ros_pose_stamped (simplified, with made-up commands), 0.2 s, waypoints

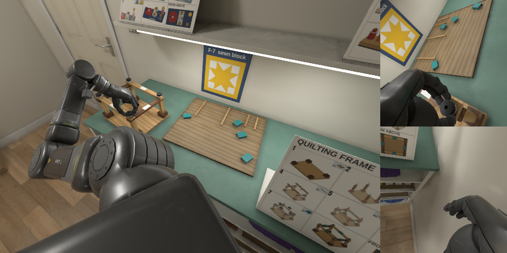R 277 -376 204, -25 4 -97, 95 -16 -26, 96, tips 15 -12 123, 21 106 124, 4 106 125, -13 107 122, -28 104 102. L 30 664 170, 0 0 -100, -99 17 1, 24, tips 16 -27 124, 24 -66 126, 6 -66 126, -9 -42 57, -22 -40 52. Base. Head 62 46. Camera 27 73 619, 33 61 -72, 88 -47 0
right_pose: {position: {x: 0.2770, y: -0.3755, z: 0.2043}, orientation: {x: -0.758, y: -0.639, z: 0.083, w: 0.099}}
right_gripper: {position: 0.0960}
right_thumb: {thumb_x: 0.0150, thumb_y: -0.0121, thumb_z: 0.1231}
right_index: {index_x: 0.0211, index_y: 0.1057, index_z: 0.1242}
right_middle: {middle_x: 0.0040, middle_y: 0.1063, middle_z: 0.1253}
right_ring: {ring_x: -0.0125, ring_y: 0.1067, ring_z: 0.1216}
right_little: {little_x: -0.0281, little_y: 0.1044, little_z: 0.1022}
left_pose: {position: {x: 0.0300, y: 0.6639, z: 0.1697}, orientation: {x: 0.646, y: -0.763, z: -0.003, w: 0.001}}
left_gripper: {position: 0.0241}
left_thumb: {thumb_x: 0.0160, thumb_y: -0.0270, thumb_z: 0.1242}
left_index: {index_x: 0.0244, index_y: -0.0663, index_z: 0.1255}
left_middle: {middle_x: 0.0060, middle_y: -0.0660, middle_z: 0.1256}
left_ring: {ring_x: -0.0092, ring_y: -0.0416, ring_z: 0.0567}
left_little: {little_x: -0.0219, little_y: -0.0404, little_z: 0.0524}
base: {forward: 0.0000, left: 0.0000, turn_left: 0.000}
head: {pan: 1.082, tilt: 0.800}

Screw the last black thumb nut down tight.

right_pose: {position: {x: 0.2765, y: -0.3762, z: 0.2041}, orientation: {x: -0.758, y: -0.640, z: 0.083, w: 0.100}}
left_pose: {position: {x: 0.0299, y: 0.6624, z: 0.1699}, orientation: {x: 0.821, y: -0.570, z: -0.002, w: 0.001}}
left_gripper: {position: 0.0293}
left_thumb: {thumb_x: 0.0160, thumb_y: -0.0240, thumb_z: 0.1242}
left_index: {index_x: 0.0244, index_y: -0.0703, index_z: 0.1256}
left_middle: {middle_x: 0.0060, middle_y: -0.0700, middle_z: 0.1256}
left_ring: {ring_x: -0.0092, ring_y: -0.0416, ring_z: 0.0566}
left_little: {little_x: -0.0209, little_y: -0.0405, little_z: 0.0523}
